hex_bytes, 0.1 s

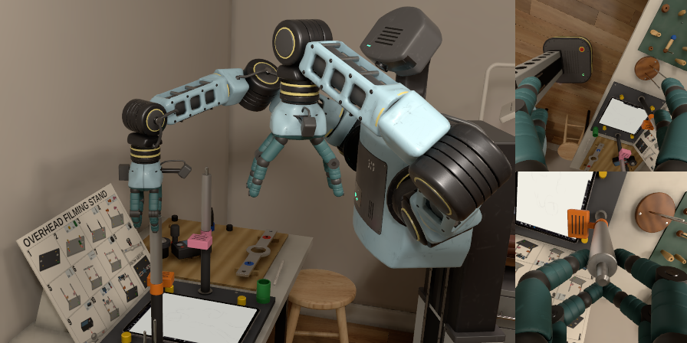R -211 489 1208, 0 100 0, 5 0 -100, 17, tips 19 -16 131, 19 18 131, -19 6 127, -19 -4 127. L 69 308 937, 0 100 0, -99 0 -11, 112, tips 19 66 131, 19 -66 131, -19 -66 131, -19 66 131. Base. Camera 820, 1 29 96, 100 -4 0

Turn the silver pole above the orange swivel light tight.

7FD7DE80080080095DFA38008008008008008008008008008008008007FB7FD7FE800800800000800800800800800800800800800800800800800800800
